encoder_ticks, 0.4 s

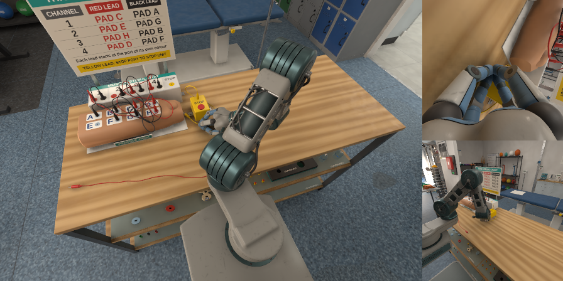R joints -8 67 40 136 -53 16 -53, 542 -1 842, 53 60 -60, 81 -14 57, 1, tips 0 -9 161, 11 0 161, 0 11 161, -10 0 161. Torso joints 565. Base. Head -18 56. Camera 8 141 1526, 53 -17 -83, -31 -95 0
1952,2813,2508,3597,1450,2230,1441,1,0,-9,161,11,0,161,0,11,161,-10,0,161,565,0,0,2048,1842,2683

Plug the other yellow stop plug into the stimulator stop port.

1894,2936,2502,3621,1468,2260,1394,0,0,4,154,-8,0,152,0,-5,152,7,0,152,565,0,0,2048,1843,2683
